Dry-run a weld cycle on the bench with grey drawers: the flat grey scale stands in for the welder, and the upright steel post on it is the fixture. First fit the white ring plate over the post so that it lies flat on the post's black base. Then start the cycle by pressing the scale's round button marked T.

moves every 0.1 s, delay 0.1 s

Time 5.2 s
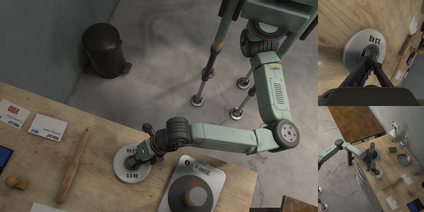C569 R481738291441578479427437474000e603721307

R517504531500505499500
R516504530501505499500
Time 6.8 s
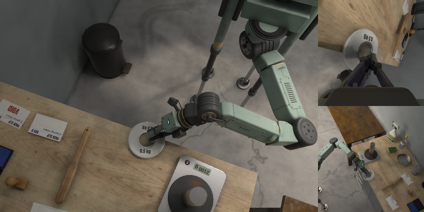C569 R495730310428568483434426485000e620728311

R521498513498502512500
R528498517498503516500
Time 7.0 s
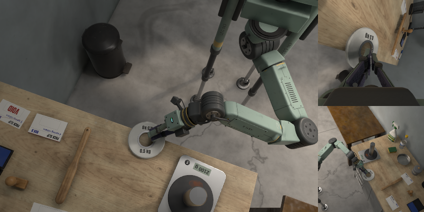C569 R499730313423561483440421487008e626734314

R529499518497504517500
R528502518497504517500
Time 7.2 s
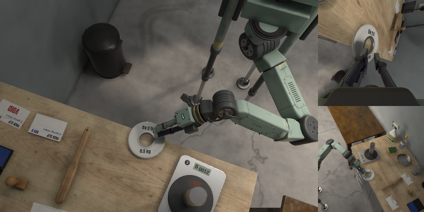C569 R505730317415551484450414490025e635744321

R523507515497504517500
R516515509497504517500
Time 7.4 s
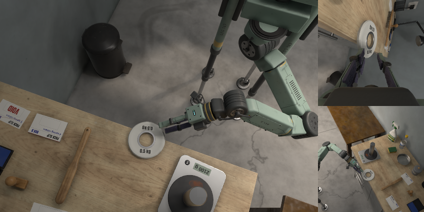C569 R510731320409539485461408493036e641757331

R508522504498504517500
R499523501498504516500
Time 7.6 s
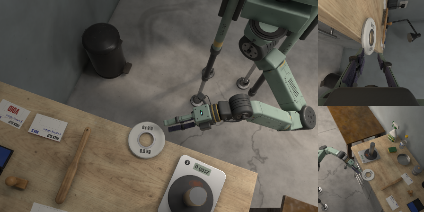C569 R512735321405527487473404496036e644770343

R492520500498503516500
R485513499498502514500
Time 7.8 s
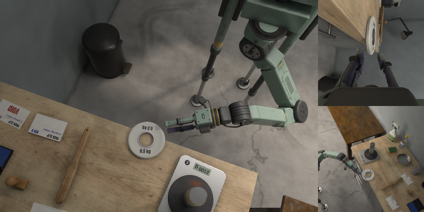C569 R511739321402515489485401498036e642780353

R480506498499501511500
R478503498499501508500e480516503
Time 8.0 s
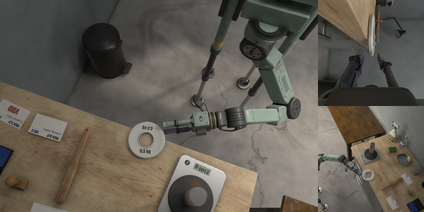C569 R507741321401506489494400499036e639785356

R480502499499501507500e481513501
R488501499500501504500
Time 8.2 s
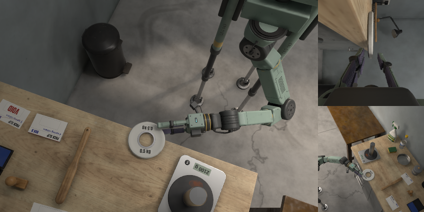C569 R502741320401501490499400500036e635788356

hold
hold
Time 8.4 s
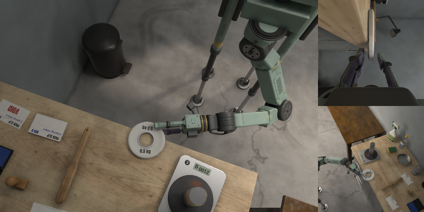C569 R501741320400500491500400500036e634788356

hold
R500500500500500500464
R500499500
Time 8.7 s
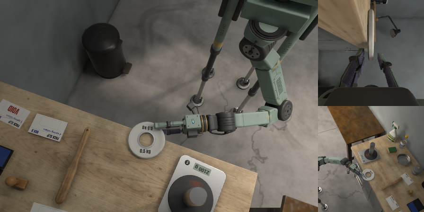C569 R501741320400500490500400500035e634788356

R500498500
hold
